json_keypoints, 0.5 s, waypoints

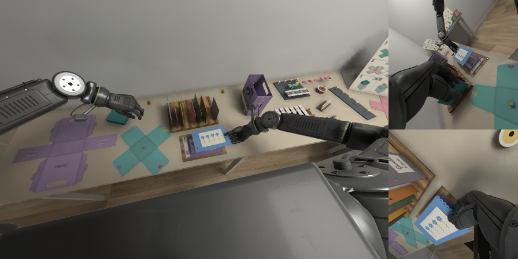R 368 -219 870, 5 98 -19, 12 -19 -97, 0, tips 14 39 101, 17 48 104, 4 47 102, -11 55 102, -23 57 92. L 456 149 1005, 10 -14 -99, 17 98 -12, 12, tips 13 -27 105, 20 -52 106, 5 -52 106, -8 -34 55, -18 -33 50. Base. Head -12 60. Camera 118 -14 1421, 49 -10 -87, -20 -98 0
{"right": {"points": [361.9, -336.5, 892.7, 366.5, -216.8, 880.0, 369.0, -220.7, 860.6], "thumb": [14.0, 38.7, 101.0], "index": [17.1, 48.3, 103.8], "middle": [4.0, 46.6, 101.9], "ring": [-10.6, 55.1, 102.2], "little": [-23.0, 56.9, 91.9]}, "left": {"points": [443.3, 165.2, 1122.9, 458.5, 164.6, 1002.8, 453.2, 132.9, 1006.7], "thumb": [12.5, -26.8, 104.6], "index": [20.4, -51.9, 105.6], "middle": [4.8, -51.6, 105.6], "ring": [-8.1, -33.5, 55.4], "little": [-17.6, -32.7, 49.8]}, "base": [0.0, 0.0, 0.000], "head": [-0.205, 1.048]}

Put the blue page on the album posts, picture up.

{"right": {"points": [360.3, -337.4, 876.5, 366.6, -217.9, 863.4, 368.8, -221.8, 843.9], "thumb": [14.2, 50.4, 94.9], "index": [16.9, 40.7, 100.8], "middle": [3.5, 42.5, 100.2], "ring": [-10.6, 54.6, 102.2], "little": [-22.9, 57.0, 91.9]}, "left": {"points": [443.2, 164.6, 1122.6, 458.5, 164.0, 1002.5, 453.1, 132.4, 1006.3], "thumb": [12.6, -26.4, 103.7], "index": [20.3, -52.3, 104.9], "middle": [4.8, -51.8, 105.7], "ring": [-8.1, -33.5, 55.8], "little": [-17.4, -32.7, 50.0]}, "head": [-0.206, 1.047]}
